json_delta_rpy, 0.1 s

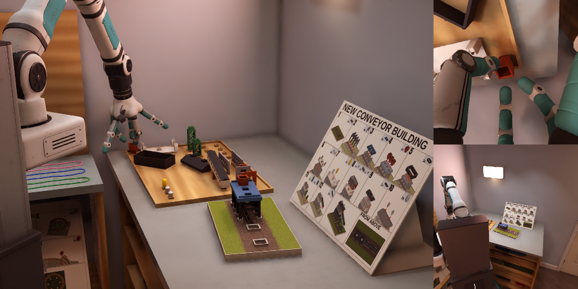R 628 145 58, 19 2 -98, 36 93 9, 34, tips 0 -26 147, 113 -37 129, 15 21 147, -15 20 147, -113 -37 129. Base. Camera -912 -1141 661, 81 50 -30, 52 -85 -2

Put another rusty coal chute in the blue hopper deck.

{"arm": {"position": {"x": 0.0, "y": 0.2, "z": -4.4}}}
